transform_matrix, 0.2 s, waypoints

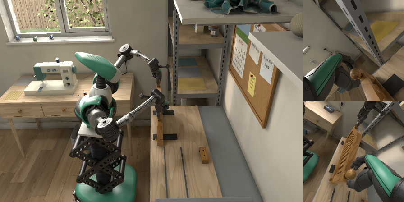R 442 -181 259, 0 -1 -100, 23 97 -1, 41, tips 15 19 124, 23 75 125, 6 75 125, -10 40 66, -22 39 60. L 442 270 257, 0 0 -100, -20 -98 0, 41, tips 15 -19 124, 24 -75 126, 6 -75 126, -10 -40 66, -21 -39 60. Base. Camera 425 -1531 1185, -2 85 -52, 100 1 -3
right matrix: -0.974 0.226 -0.004 0.442 0.226 0.974 -0.007 -0.181 0.003 -0.008 -1.000 0.259; gripper: 0.041; thumb: 0.015 0.019 0.124; index: 0.023 0.075 0.125; middle: 0.006 0.075 0.125; ring: -0.010 0.040 0.066; little: -0.022 0.039 0.060
left matrix: 0.980 -0.201 0.002 0.442 -0.201 -0.980 -0.005 0.270 0.003 0.004 -1.000 0.257; gripper: 0.041; thumb: 0.015 -0.019 0.124; index: 0.024 -0.075 0.126; middle: 0.006 -0.075 0.126; ring: -0.010 -0.040 0.066; little: -0.021 -0.039 0.060
base: 0.000 0.000 0.000

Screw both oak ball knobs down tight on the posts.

right matrix: -0.970 -0.241 -0.001 0.444 -0.241 0.970 -0.008 -0.181 0.003 -0.008 -1.000 0.258; gripper: 0.042; thumb: 0.016 0.019 0.124; middle: 0.006 0.076 0.126; ring: -0.010 0.040 0.065
left matrix: 0.980 0.198 0.004 0.443 0.198 -0.980 -0.004 0.268 0.003 0.004 -1.000 0.256; thumb: 0.015 -0.018 0.124
base: 0.000 0.001 0.000
